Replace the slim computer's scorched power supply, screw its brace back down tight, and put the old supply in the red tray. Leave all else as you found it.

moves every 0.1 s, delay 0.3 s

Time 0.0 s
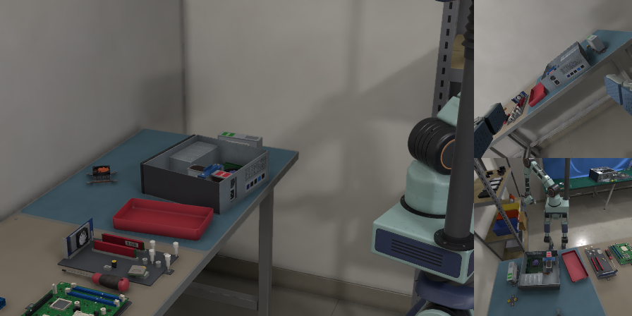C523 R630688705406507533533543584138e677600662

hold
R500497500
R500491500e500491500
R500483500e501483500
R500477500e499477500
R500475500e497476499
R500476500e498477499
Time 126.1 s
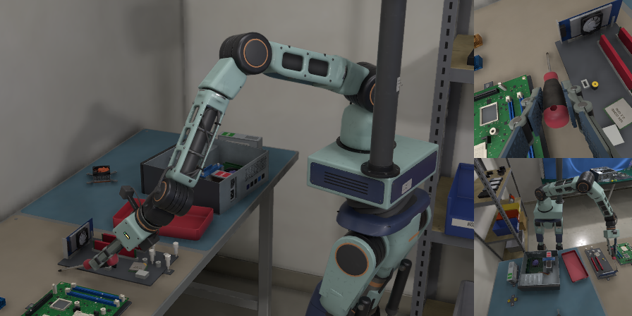C523 R422723622437570533547500588030e504608645

R504511498
hold
R501500499
hold
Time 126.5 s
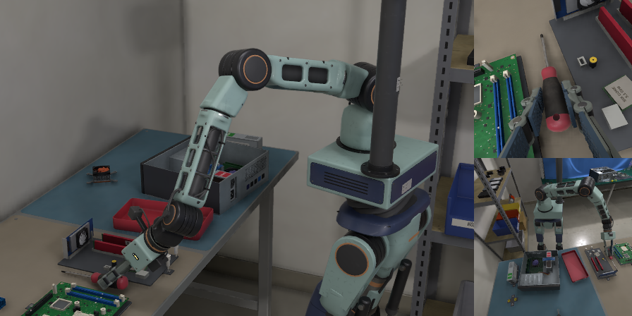C523 R426733620437570533547500588029e504615640

hold
R500501500500500500513
hold
R500500500
hold
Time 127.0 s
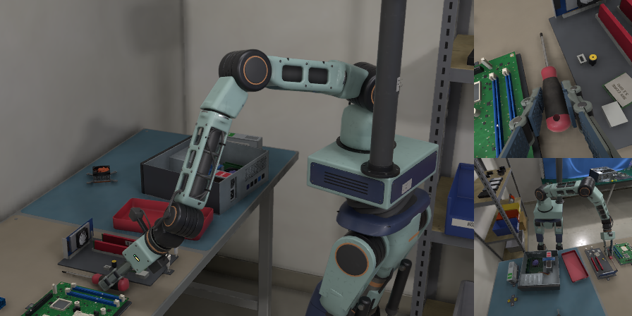C523 R426734620437571533547500588029e504616640

R500498500
R500495500
R500488500500501499500
R500479501499502499500
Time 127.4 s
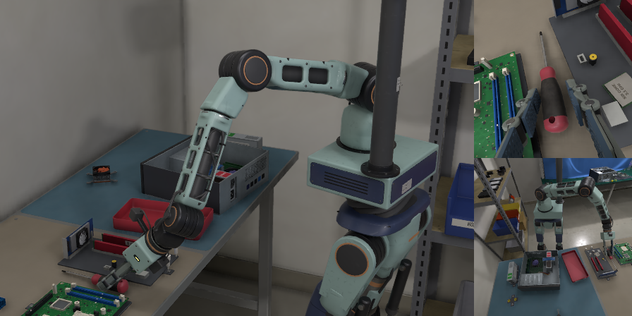C523 R427734620437571533547500588042e504616640

R502474503497505497508
R504474507495510493500
R505480510492516490500
R507487512490521489500e490496526
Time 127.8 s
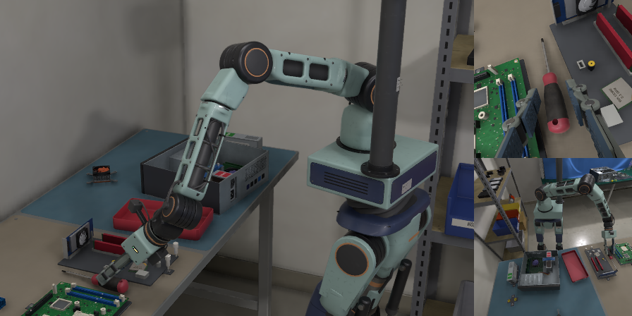C523 R427727620439572533549501587042e504612641

R508492514487524489500e489499528
R508497515484526491500e491498529
R508499515482527494500
R509502515481528495500
